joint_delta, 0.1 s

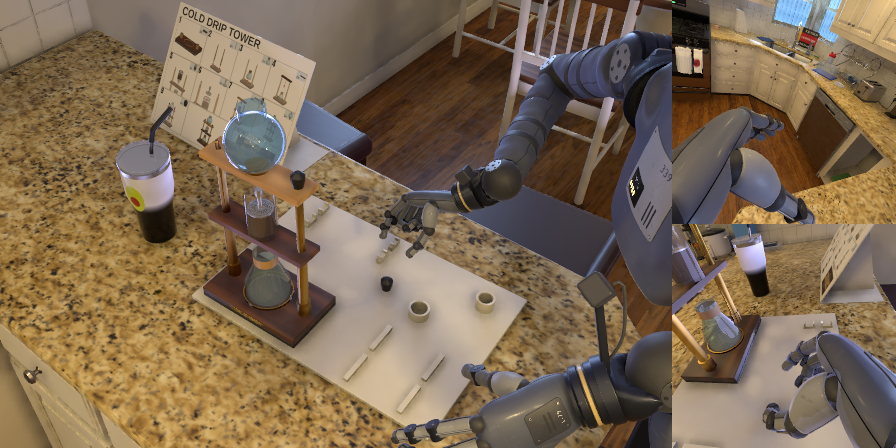R joints 10 57 -55 131 -16 -67 138, 447 -199 114, 51 49 -71, 69 -72 0, 33, tips 15 14 124, 15 80 125, 7 43 74, -10 41 66, -21 39 60. L joints 9 49 35 140 53 -92 85, 450 368 438, 63 -50 -59, -65 -76 -5, 96, tips 15 12 123, 21 -106 124, 4 -106 125, -13 -107 122, -28 -104 102. Torso joints 886. Base. Camera 552 806 1110, 1 -73 -69, -100 -1 0

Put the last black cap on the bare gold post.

R483476486452457531519500t500500500i500500500m500500500r500500500l500500500 L499499500500499501500500 B500500500
